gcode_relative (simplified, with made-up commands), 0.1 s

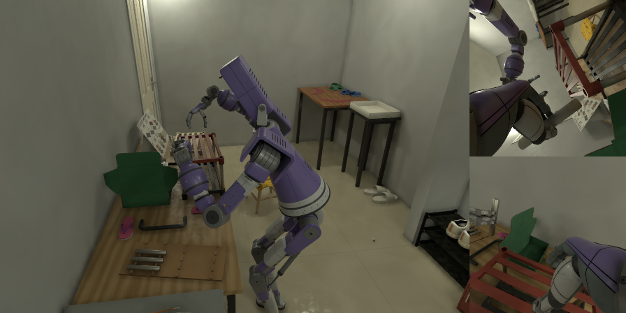R 473 -349 370, -8 28 -96, 95 32 1, 71, tips 15 4 125, 21 90 125, 4 90 125, -12 90 121. L 521 -76 347, 82 -54 -19, 54 84 -7, 14, tips 15 -31 124, 20 -60 126, 4 -60 125, -13 -59 122. Base. Camera 43 1238 955, 12 -89 -43, -99 -13 -1

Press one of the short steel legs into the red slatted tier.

T2 G91 G1 X-1.9 Y-15.7 Z-2.3 A-0.7 B-2.8 C-0.5 S0.3
